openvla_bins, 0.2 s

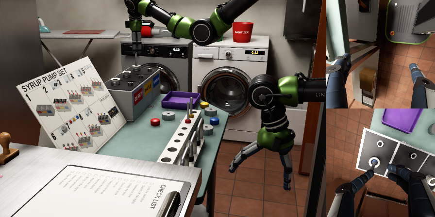R -123 -272 1619, 0 93 36, 14 35 -92, 30, tips 0 -24 146, 12 23 146, -12 24 146. L 259 179 939, -24 89 39, 93 32 -16, 126, tips 0 75 145, 12 -74 147, -12 -74 147. Base. Camera 1340, -1 -94 -34

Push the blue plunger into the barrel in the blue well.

136 126 115 128 125 127 68 128 128 128 128 128 128 128 128 128 127 128 129 128 128 128 255 128 128 128 128 128 128 128 128 128 128 128 128
